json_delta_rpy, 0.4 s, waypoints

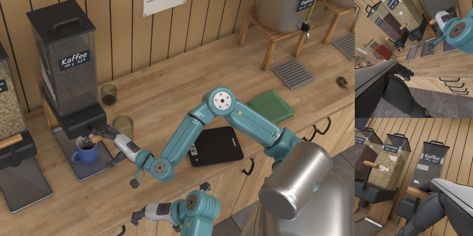R 663 -116 282, 78 -6 -63, 50 -54 68, 96, tips 15 -12 123, 22 112 122, 4 107 125. L 425 118 337, 0 0 -100, -100 0 0, 96, tips 15 12 123, 21 -106 124, 4 -106 125. Camera 355 661 1541, 6 -61 -79, -97 -22 9

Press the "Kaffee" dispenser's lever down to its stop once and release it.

{"right": {"position": {"x": 10.9, "y": -7.6, "z": 10.6}, "rotation": {"roll": 0.2, "pitch": 2.1, "yaw": 0.7}, "grip": 0.87, "thumb": {"thumb_x": 0.1, "thumb_y": 0.0, "thumb_z": 0.4}, "index": {"index_x": -3.9, "index_y": -31.4, "index_z": 7.2}, "middle": {"middle_x": 0.5, "middle_y": -0.6, "middle_z": 0.3}}, "left": {"position": {"x": 0.9, "y": 1.1, "z": 0.0}, "rotation": {"roll": -0.1, "pitch": 0.0, "yaw": 0.0}}}
